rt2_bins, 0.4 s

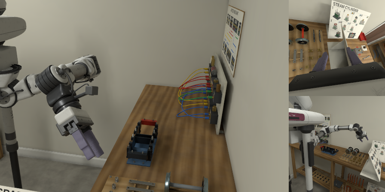R 758 -396 329, 64 -38 -67, -1 -87 49, 60. Base. Camera 965 -943 717, -15 92 -37, 98 17 4

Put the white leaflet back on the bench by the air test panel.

0 128 128 128 128 128 128 115 111 95 128
